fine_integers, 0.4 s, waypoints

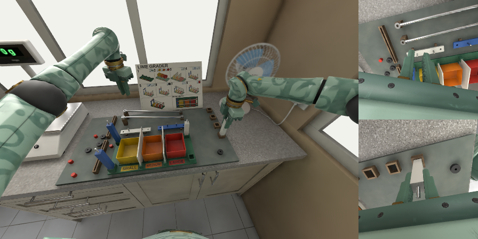R 542 -205 110, 0 0 -100, -99 -17 0, 19. L 626 287 223, 1 0 -100, -26 -97 0, 16. Base. Camera 128 3 532, 72 3 -70, 4 -100 0
54182,-20547,11032,24045,-20219,0,1937,62571,28719,22275,31129,-4093,143,1592,0,0,0

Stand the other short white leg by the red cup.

50785,-16740,14378,24056,-20214,5,38,62541,28744,22294,31128,-4092,152,1592,0,0,1
